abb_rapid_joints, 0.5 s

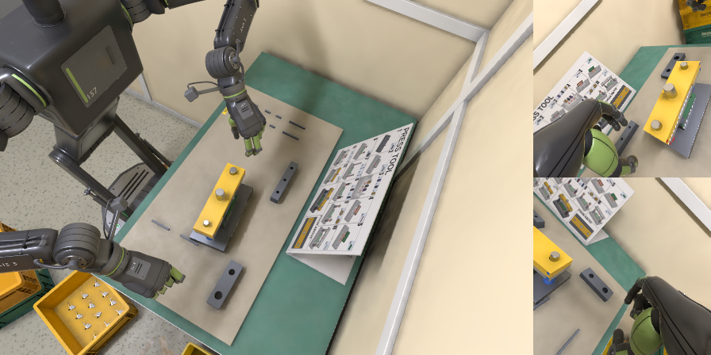R joints 110 76 -115 113 74 -51 32, 480 -332 182, 0 0 -100, 98 21 0, 26, tips 16 19 107, 17 75 108, 6 44 74, -10 40 66, -21 39 59. L joints 106 37 -104 115 67 -60 61, 479 60 216, 0 0 -100, -90 43 0, 48, tips 15 -15 124, 24 -78 126, 6 -79 125, -10 -40 66, -21 -39 60. Torso joints 477. Base. Camera 719 -380 972, -16 44 -88, 89 46 7
T_ROB_R: MoveAbsJ [110.3,76.0,-114.5,113.4,73.6,-50.8,32.0], vmax, fine, tool0;
T_ROB_R: g_MoveTo 25.9;
T_ROB_R: Set_thumb [15.9,18.6,106.5];
T_ROB_R: Set_index [16.5,75.5,107.6];
T_ROB_R: Set_middle [6.2,43.6,74.0];
T_ROB_R: Set_ring [-9.9,40.1,65.9];
T_ROB_R: Set_little [-21.2,39.0,59.3];
T_ROB_L: MoveAbsJ [105.8,37.3,-103.6,114.8,67.5,-59.5,60.8], vmax, fine, tool0;
T_ROB_L: g_MoveTo 48.0;
T_ROB_L: Set_thumb [15.4,-15.4,124.3];
T_ROB_L: Set_index [24.0,-78.2,125.7];
T_ROB_L: Set_middle [6.2,-78.6,125.5];
T_ROB_L: Set_ring [-10.1,-40.3,65.8];
T_ROB_L: Set_little [-21.4,-39.4,59.6];
Set_torso [477.3];
Set_base [0.0,0.0,0.0];

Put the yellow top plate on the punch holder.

T_ROB_R: MoveAbsJ [110.1,75.9,-114.7,113.3,73.4,-50.5,32.1], vmax, fine, tool0;
T_ROB_R: Set_thumb [15.9,18.7,106.5];
T_ROB_R: Set_index [16.3,75.7,107.5];
T_ROB_R: Set_middle [6.2,43.7,74.1];
T_ROB_R: Set_ring [-9.9,40.2,65.1];
T_ROB_R: Set_little [-20.7,39.0,58.6];
T_ROB_L: MoveAbsJ [103.6,53.9,-104.7,114.7,81.4,-48.4,23.7], vmax, fine, tool0;
T_ROB_L: Set_thumb [15.3,-15.3,124.3];
T_ROB_L: Set_index [23.9,-78.1,125.8];
T_ROB_L: Set_middle [6.3,-78.4,125.4];
T_ROB_L: Set_ring [-10.2,-40.2,65.7];
T_ROB_L: Set_little [-20.8,-39.5,58.9];
Set_torso [478.9];
